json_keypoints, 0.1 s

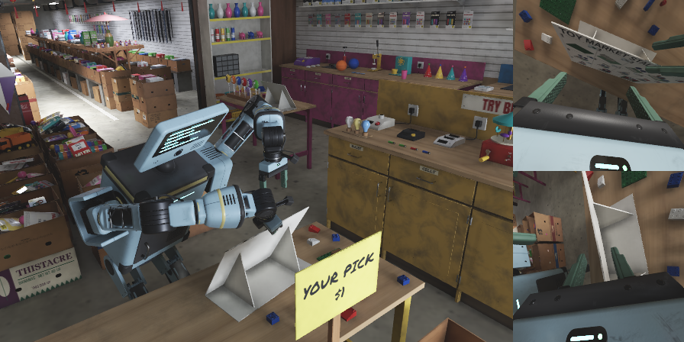R 496 131 288, -37 54 -75, 86 -10 -49, 45. L 434 248 362, 1 0 -100, 0 -100 0, 110. Base. Camera 1254 -789 984, -61 70 -38, 76 64 -4
{"right": {"points": [539.9, 66.4, 378.5, 467.2, 134.6, 304.1, 523.8, 128.2, 271.8]}, "left": {"points": [432.7, 247.8, 482.2, 433.7, 183.2, 362.0, 433.5, 313.2, 362.5]}, "base": [0.0, 0.0, 0.000]}

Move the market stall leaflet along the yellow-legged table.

{"right": {"points": [535.2, 70.3, 371.2, 462.8, 138.8, 296.8, 519.3, 132.1, 264.5]}, "left": {"points": [432.6, 247.8, 482.3, 433.6, 183.2, 362.1, 433.4, 313.2, 362.5]}, "base": [-0.1, 0.1, 0.000]}
